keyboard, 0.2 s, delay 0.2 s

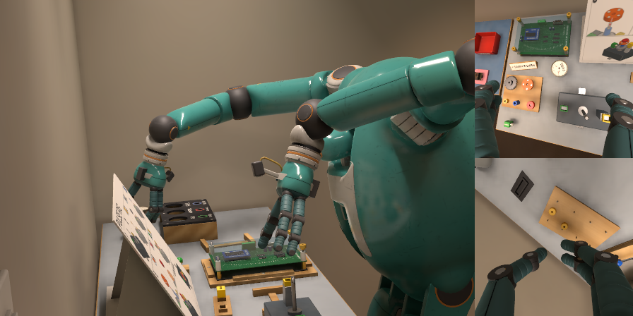R -283 492 1893, -34 94 -7, 79 25 -56, 20, tips 0 -19 145, 12 18 147, -12 18 147. L 35 398 1288, -39 87 -29, -20 23 95, 126, tips 0 84 140, 12 -83 141, -12 -83 141. Base. Camera 600, -1 18 98, 100 7 0

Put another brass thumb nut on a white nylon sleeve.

R> a1 f20 i1 l7
